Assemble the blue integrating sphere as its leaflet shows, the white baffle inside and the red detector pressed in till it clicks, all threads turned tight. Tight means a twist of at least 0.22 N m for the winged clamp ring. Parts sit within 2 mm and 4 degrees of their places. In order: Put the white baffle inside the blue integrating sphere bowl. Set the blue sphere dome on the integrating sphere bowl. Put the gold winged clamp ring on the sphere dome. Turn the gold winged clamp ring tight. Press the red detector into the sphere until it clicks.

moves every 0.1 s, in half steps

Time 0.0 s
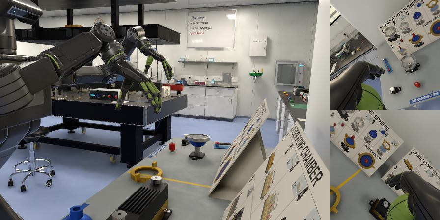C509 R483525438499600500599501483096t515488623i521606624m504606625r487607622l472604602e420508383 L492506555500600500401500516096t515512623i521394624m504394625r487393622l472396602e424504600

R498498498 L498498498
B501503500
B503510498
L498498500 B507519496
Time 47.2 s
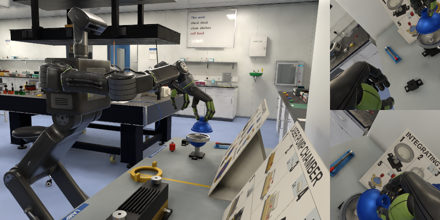C509 R542547522500600500598500481020t515531624i522567626m504566625r488562622l472564610e466511469 L521546586500600500404501527021t515471624i521435625m504435625r487434621l472432609e478522662

hold
hold
R492510518499500488500
R485522534497500478500
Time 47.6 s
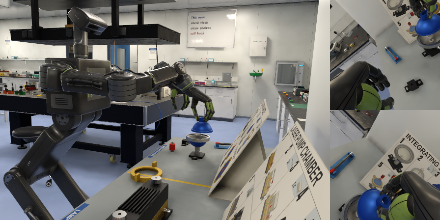C509 R541549524506600500598494481020t515531624i522567626m504566625r488562622l472564610e466512469 L521546586500600500404501527021t515471624i521435625m504435625r487434621l472432609e478522662

R477528527497500476500
R474524512497500478500
R476518503499500486500
R480512500
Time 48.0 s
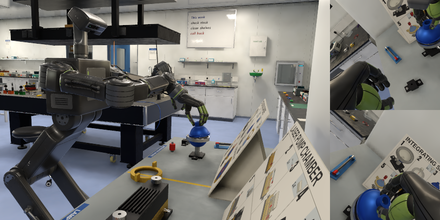C509 R537554527519598498596481481020t515531624i522567626m504566625r488562622l472564610e464517467 L521545586500600500404501527021t515471624i521435625m504435625r487434621l472432609e478522662

R484504499500500502500
R488502501499500506500
R496502499500500510500
R504502499503500516500
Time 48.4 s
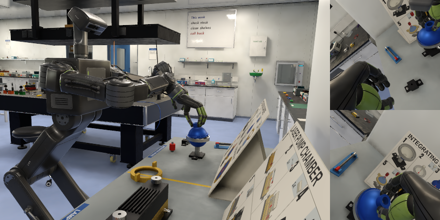C509 R536555527513599498597487481020t515531624i522567626m504566625r488562622l472564610e464517467 L521546586500600500404501527021t515471624i521435625m504435625r487434621l472432609e478522662

R510506498504500520500
R511506496504498520500i498485495
R505504497503498512500
R500500498501500504500
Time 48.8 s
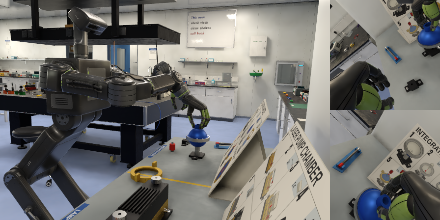C509 R538557527502600501598498482020t515531624i520567625m503566625r488562622l472564610e466516469 L521546586500600500404501527021t515471624i521435625m504435625r487434621l472432609e478522662

R498498498
hold
R498500498t502514496i500488497
Rt501505499i500496499m500499500
Rt500499500i500501500m500501500r500501500l500501500
Rt500497500i500503500m500503500r500504500l500504500
Rt500495500i499505500m500505500r500506500l500506500
Rt500492500i500506500m500507500r500510500l501510500
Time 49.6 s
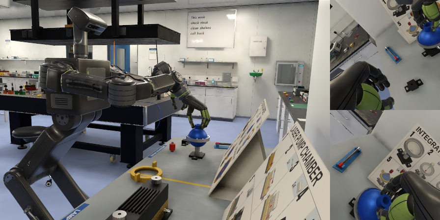C509 R538557527502600501598498482027t515527624i520570626m503569625r488565622l472567610e466517469 L521546586500600500404501527021t515471624i521435625m504435625r487434621l472432609e478522662

Ri500503499m500504500l500508500
hold
Ri501499500m501499500
R498496498
hold
